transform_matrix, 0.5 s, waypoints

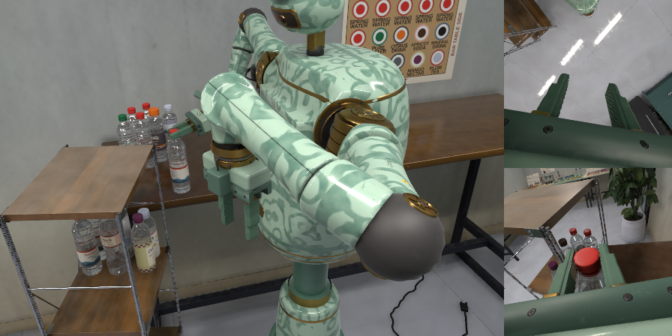R 319 -453 1294, 95 20 -25, 21 -98 0, 29. L 253 287 1429, -1 1 -100, -47 88 1, 50. Base. Camera 361 848 1839, -20 -86 -47, -97 25 -3
right matrix: 0.245 0.206 0.947 0.319 0.052 -0.979 0.199 -0.453 0.968 0.001 -0.250 1.294; gripper: 0.029
left matrix: -0.882 -0.472 -0.011 0.253 -0.472 0.881 0.009 0.287 0.006 0.013 -1.000 1.429; gripper: 0.050
base: 0.000 0.000 0.000

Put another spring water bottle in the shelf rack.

right matrix: 0.243 0.205 0.948 0.318 0.053 -0.979 0.199 -0.451 0.969 0.002 -0.249 1.295; gripper: 0.020
left matrix: -0.882 -0.472 -0.010 0.252 -0.472 0.882 0.007 0.288 0.006 0.011 -1.000 1.429
base: -0.008 0.018 0.003
